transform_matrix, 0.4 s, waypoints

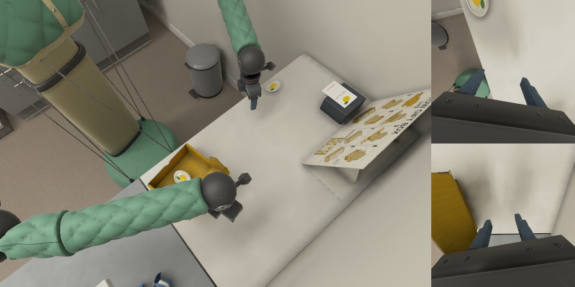R 830 -85 175, 0 0 -100, 100 -5 0, 50. L 655 336 113, 0 0 -100, 78 -63 0, 79. Base. Camera 961 -180 967, -32 30 -90, 81 58 -10
right matrix: 0.051 0.999 0.001 0.830 0.999 -0.051 0.000 -0.085 0.000 0.001 -1.000 0.175; gripper: 0.050
left matrix: 0.631 0.776 0.001 0.655 0.776 -0.631 -0.004 0.336 -0.002 0.003 -1.000 0.113; gripper: 0.079
base: 0.000 0.000 0.000

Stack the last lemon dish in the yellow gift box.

right matrix: 0.051 0.999 0.002 0.830 0.999 -0.051 0.000 -0.084 0.000 0.002 -1.000 0.175
left matrix: 0.337 0.941 0.004 0.672 0.941 -0.337 0.001 0.483 0.002 0.004 -1.000 0.089
